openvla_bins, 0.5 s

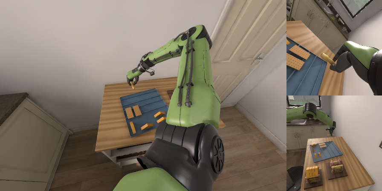R -84 -84 716, -15 57 81, -96 12 -27, 4, tips 15 32 125, 16 58 126, 6 44 67, -10 42 60. Base. Head -52 46. Camera 651, 0 -69 -72

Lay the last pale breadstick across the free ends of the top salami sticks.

205 132 144 95 109 153 0 128 128 128 128 128 128 128 128 128 128 128 128 128 128 128 128 128
